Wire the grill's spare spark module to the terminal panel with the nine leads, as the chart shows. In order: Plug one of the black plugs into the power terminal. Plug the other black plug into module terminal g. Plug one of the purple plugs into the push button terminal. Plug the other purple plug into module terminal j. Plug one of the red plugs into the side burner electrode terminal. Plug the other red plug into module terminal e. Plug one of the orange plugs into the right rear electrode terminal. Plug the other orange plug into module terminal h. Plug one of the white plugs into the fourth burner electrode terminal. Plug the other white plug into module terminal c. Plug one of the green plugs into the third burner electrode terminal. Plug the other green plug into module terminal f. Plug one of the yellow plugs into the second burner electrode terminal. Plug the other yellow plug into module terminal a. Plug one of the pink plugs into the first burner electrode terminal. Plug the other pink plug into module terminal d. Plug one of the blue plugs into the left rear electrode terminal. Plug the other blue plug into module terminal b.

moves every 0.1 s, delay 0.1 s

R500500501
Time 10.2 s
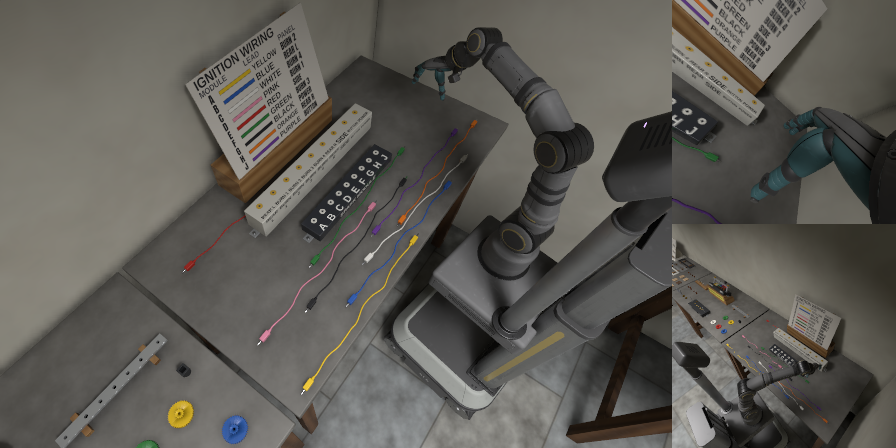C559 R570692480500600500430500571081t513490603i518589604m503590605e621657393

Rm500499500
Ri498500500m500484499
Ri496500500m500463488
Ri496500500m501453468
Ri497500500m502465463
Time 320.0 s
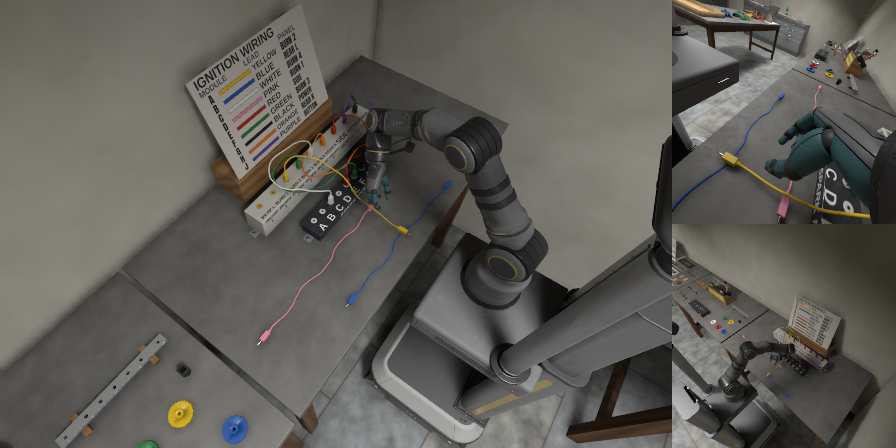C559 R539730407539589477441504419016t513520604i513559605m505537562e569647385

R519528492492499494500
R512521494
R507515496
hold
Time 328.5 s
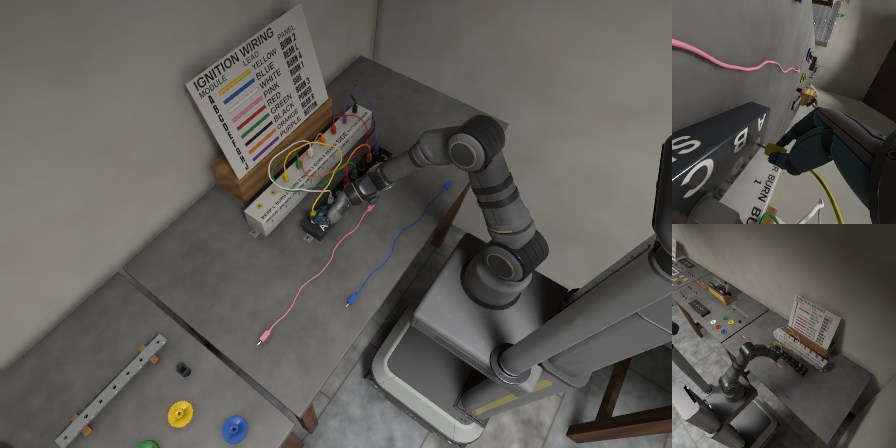C559 R490737402422556529464498407001t513529604i513549605m506538552e571646385

R501507501
R500508500
R500508500
hold
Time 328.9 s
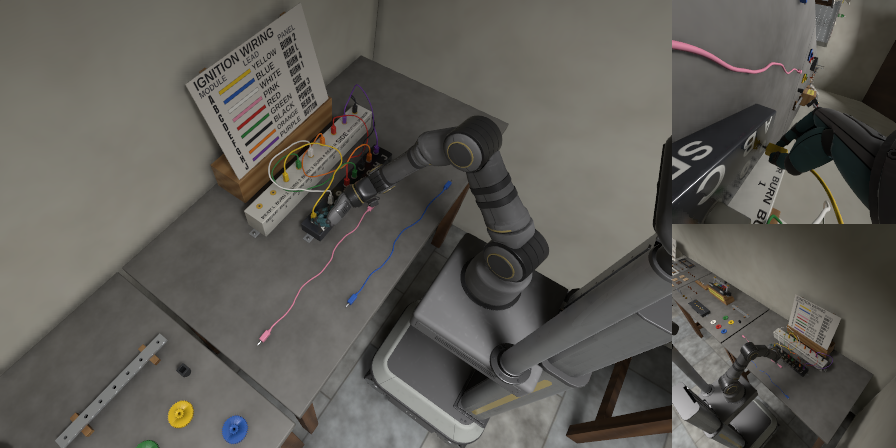C559 R490740402422556529464498407001t512529604i513549605m506538552e570648386

R500504501
hold
hold
R500501501t505519493i504480491
R500499500t502509498i501491497
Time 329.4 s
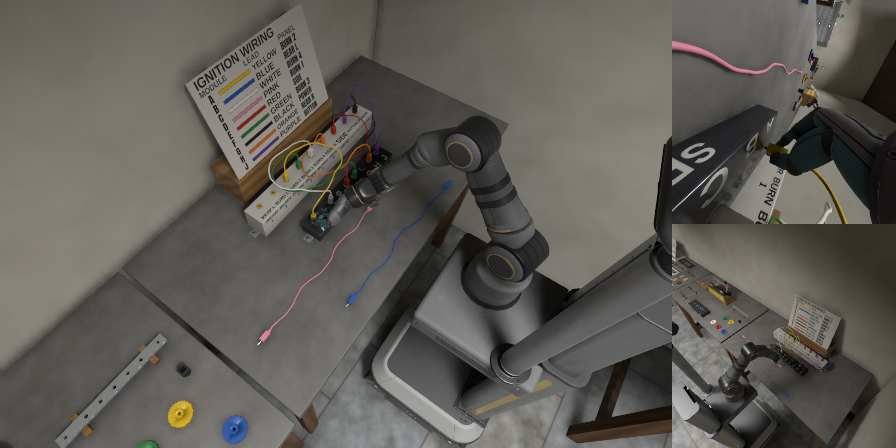C559 R490740402422555529464498407001t512530604i513549605m506538552e570648386

R500499500t499500500i500501500
R500498501t499499500
R499493501t500499499i500502500
R499488501t500498500i500502500
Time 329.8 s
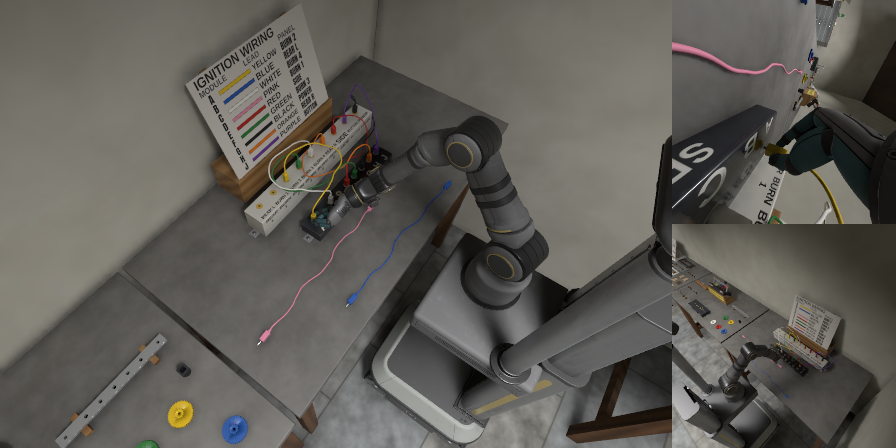C559 R490740402422556529464498407004t512528604i513551605m506538552e570648386

R499485501t500497500i500503500
R499486502t500497500
Rt500498500m500499502
R499496501t501499500i500501500m500499505
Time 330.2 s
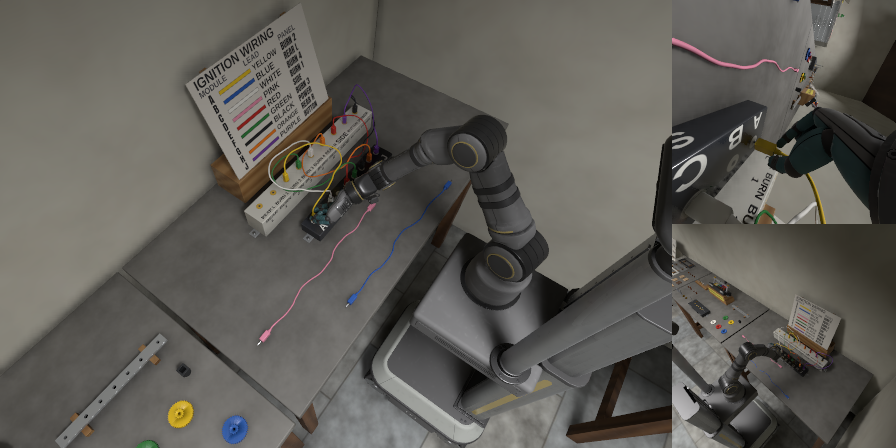C559 R490735402422556529464498407008t512525604i513553605m506538552e572645384

hold
hold
Rm500498504
Rt501502501i500497500m500500506
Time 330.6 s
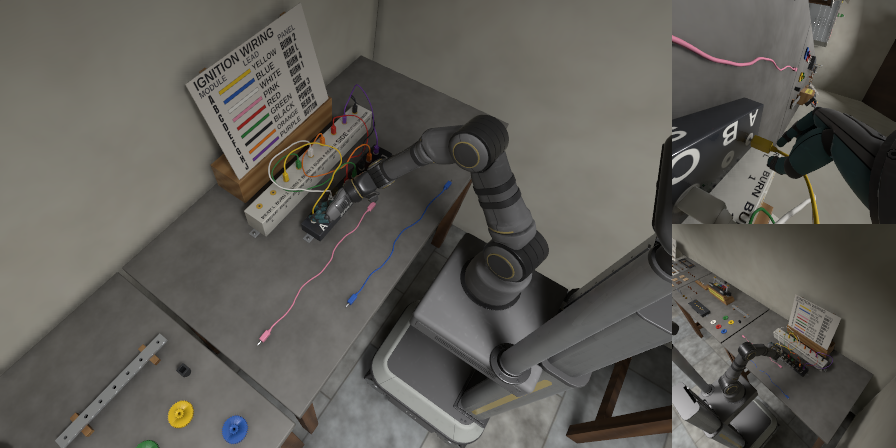C559 R490734402422556529464498407009t512524604i513555605m506537557e572645384

Rt500504501i500495500
Rt500504500i500494500
Rt500506500i500494500
Rt500506500i501494500
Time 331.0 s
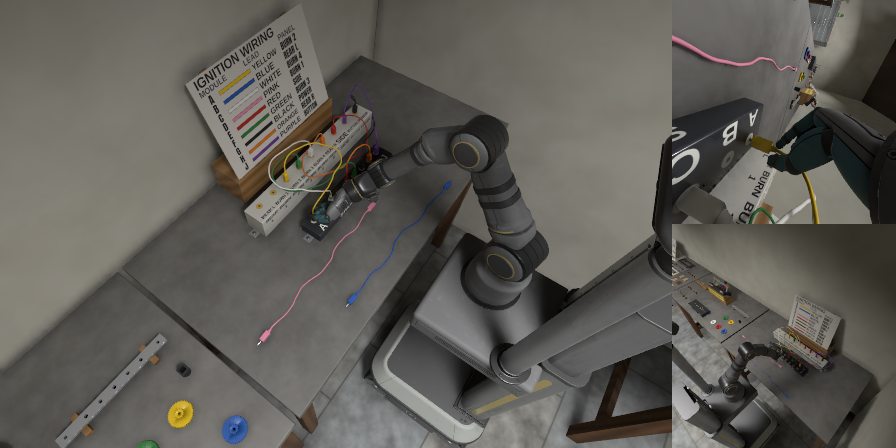C559 R490734402422556529464498407004t513527605i513550606m506537562e572645384

Rt500505500i501494500
Rt500505500
Rt501505498i501494498m500500499
Rt501512496i502487496m500500498
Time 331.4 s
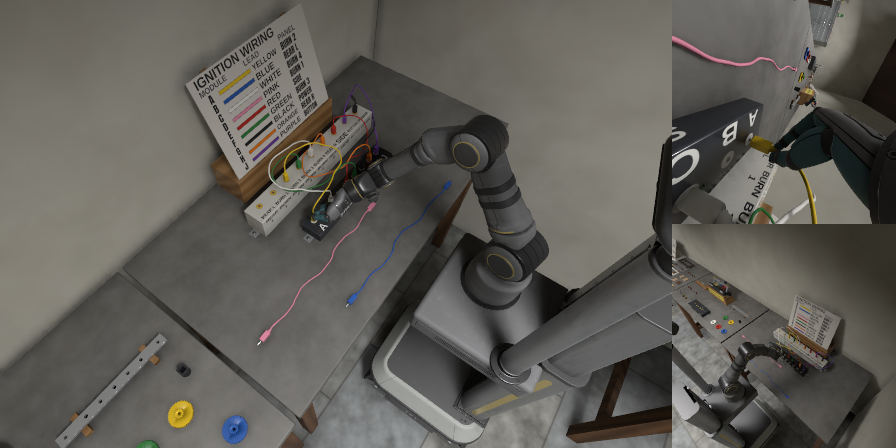C559 R490734402422556529464498407000t513531605i514546606m506537563e572645384

Rt502517494i503482493m500500497
Rt502518494i503482493
R500503501t502518493i503482492m500500497
R500506501t502518493
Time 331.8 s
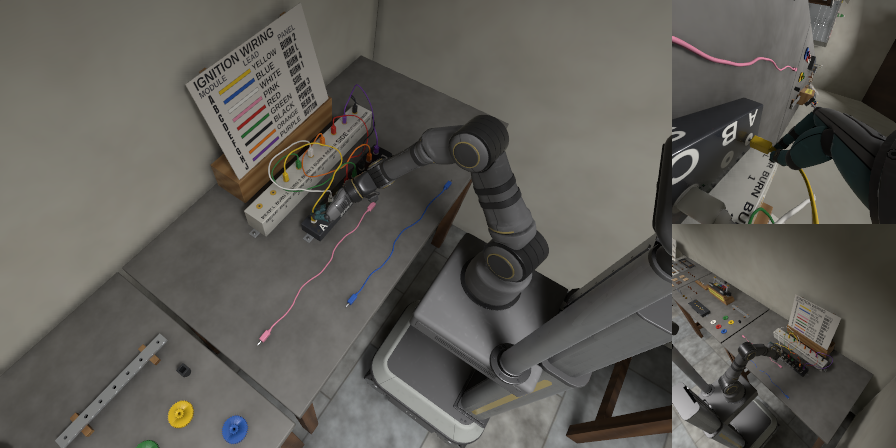C559 R490734402422556529464498407000t513532605i514545606m506537560e572645384

R501509501t502519492i503481491m500500497
R501511501
R501513502t503518493m500500497
R501512502
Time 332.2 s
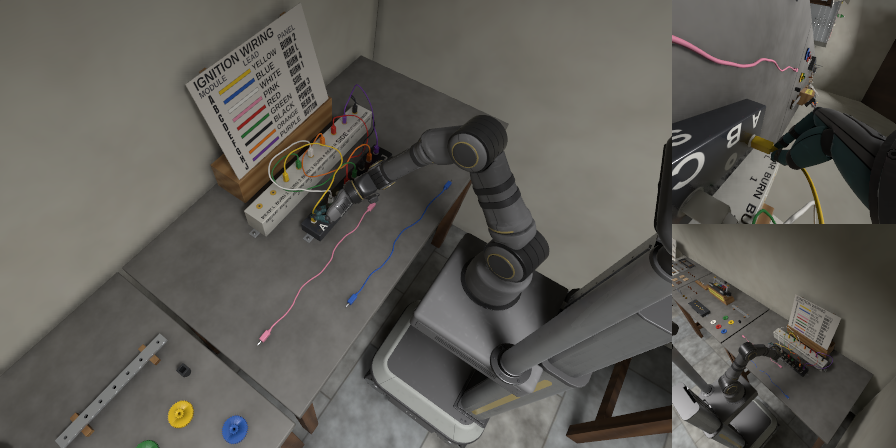C559 R490736402422555529464498407000t511534604i514546606m506537557e572646384

R502513502
R503514502i503479491m500500498
R503515502
R502516502
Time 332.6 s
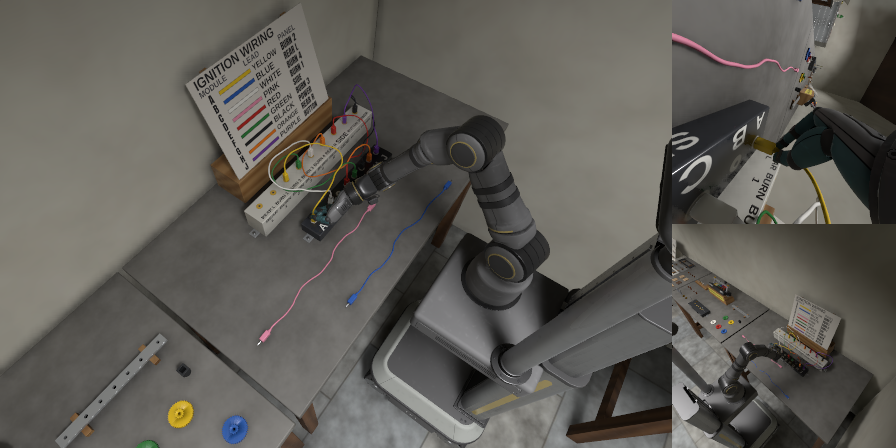C559 R490737402421554529464497407000t508534604i513547606m506537554e571647385

R502516502
R502515502
R501509501
R500502501
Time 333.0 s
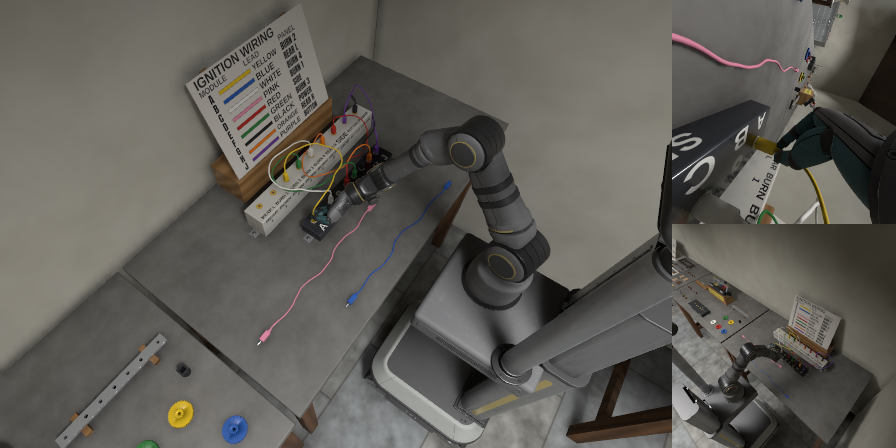C559 R490737402421554529464497407000t507535604i513548607m506537553e571647386

R499498500
R500495500
R500495500
hold
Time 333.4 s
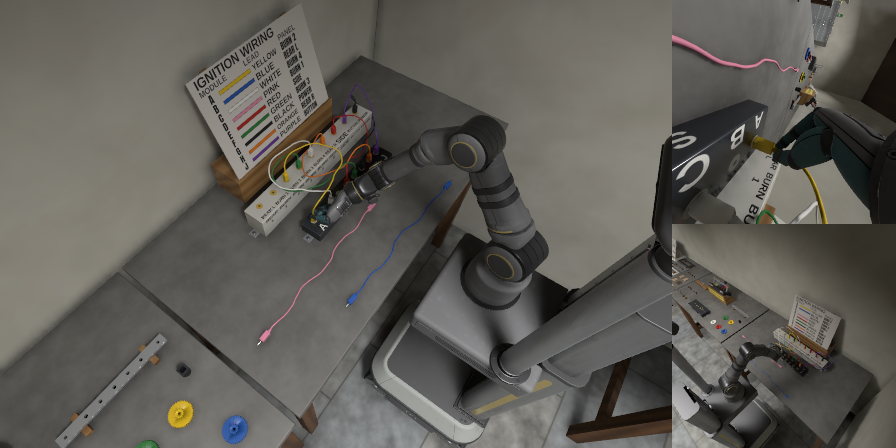C559 R490736402422556529464498407000t510534604i514546606m506537553e572646384

Rt503516494i503481492m500501499
Rt503514495i503483494
Rt503516494i503482493
Ri503481492
